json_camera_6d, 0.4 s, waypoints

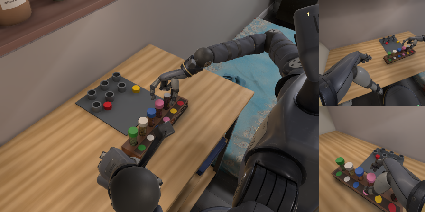R 13 -27 1098, -25 94 25, -92 -31 22, 60, tips 14 10 125, 24 84 125, 6 84 125, -10 40 62, -21 39 56. L -52 138 625, 31 35 88, 81 38 -44, 96, tips 15 12 123, 21 -106 124, 4 -106 125, -13 -107 122, -28 -104 102. Base. Camera 907, 5 -70 -71
{"right": {"position": [0.013, -0.027, 1.098], "rotation": [-0.285, 0.174, -0.943, -0.925, -0.308, 0.223], "gripper": 0.060, "thumb": [0.014, 0.010, 0.125], "index": [0.024, 0.084, 0.125], "middle": [0.006, 0.084, 0.125], "ring": [-0.010, 0.040, 0.062], "little": [-0.021, 0.039, 0.056]}, "left": {"position": [-0.052, 0.138, 0.625], "rotation": [0.491, -0.856, 0.161, 0.813, 0.384, -0.438], "gripper": 0.096, "thumb": [0.015, 0.012, 0.123], "index": [0.021, -0.106, 0.124], "middle": [0.004, -0.106, 0.125], "ring": [-0.013, -0.107, 0.122], "little": [-0.028, -0.104, 0.102]}, "base": [0.000, 0.000, 0.000]}

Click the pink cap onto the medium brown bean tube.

{"right": {"position": [0.036, -0.011, 1.094], "rotation": [-0.285, 0.175, -0.943, -0.925, -0.307, 0.223], "gripper": 0.060, "thumb": [0.014, 0.009, 0.125], "index": [0.024, 0.084, 0.125], "middle": [0.006, 0.085, 0.126], "ring": [-0.010, 0.040, 0.065], "little": [-0.021, 0.039, 0.058]}, "left": {"position": [-0.052, 0.138, 0.624], "rotation": [0.489, -0.858, 0.159, 0.814, 0.382, -0.438], "gripper": 0.096, "thumb": [0.015, 0.012, 0.123], "index": [0.021, -0.106, 0.124], "middle": [0.004, -0.106, 0.125], "ring": [-0.013, -0.107, 0.122], "little": [-0.028, -0.104, 0.102]}, "base": [0.000, 0.000, 0.000]}
